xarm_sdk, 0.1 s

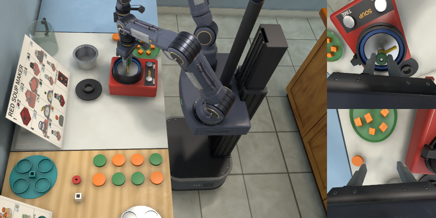R 461 -260 1012, 0 0 -100, -9 100 0, 71. L 442 -54 1029, 1 0 -100, 54 84 0, 26. Base. Camera 442 945 2168, -11 -54 -83, -99 6 9
right.set_servo_cartesian([460.6, -260.4, 1012.5, 179.9, -0.2, -175.0])
right.set_gripper_position(551)
left.set_servo_cartesian([442.0, -53.7, 1029.2, 179.9, 0.3, 147.0])
left.set_gripper_position(203)
base.move(0.0, 0.0, 0.0)

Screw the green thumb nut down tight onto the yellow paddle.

right.set_servo_cartesian([460.5, -260.5, 1012.5, 180.0, -0.2, -175.0])
left.set_servo_cartesian([441.9, -53.0, 1028.5, 179.8, -0.3, 120.0])
left.set_gripper_position(11)
